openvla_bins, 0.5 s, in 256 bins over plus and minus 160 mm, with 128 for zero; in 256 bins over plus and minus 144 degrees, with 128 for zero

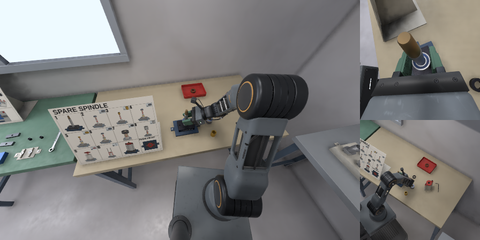R 33 -5 678, -87 25 43, 6 -81 59, 41. Base. Head 5 54. Camera 633, 0 -59 -81

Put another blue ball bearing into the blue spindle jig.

128 137 140 128 128 128 86 128 128 128 128 128
